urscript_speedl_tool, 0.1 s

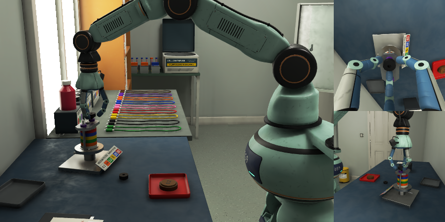R -266 342 1224, 0 100 1, 70 1 -71, 36, tips 0 -26 146, 22 13 146, -23 13 146. Base. Camera 516, 0 26 96, 100 0 0

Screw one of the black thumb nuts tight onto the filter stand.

speedl(in_tool([0.000, 0.000, 0.000, -0.01, -0.01, -0.05]), a=5)
rq_move(189)
set_thumb([0.000, 0.000, 0.000])
set_index([0.000, 0.000, 0.000])
set_middle([0.000, 0.000, 0.000])
set_base([0.000, 0.000, 0.00])
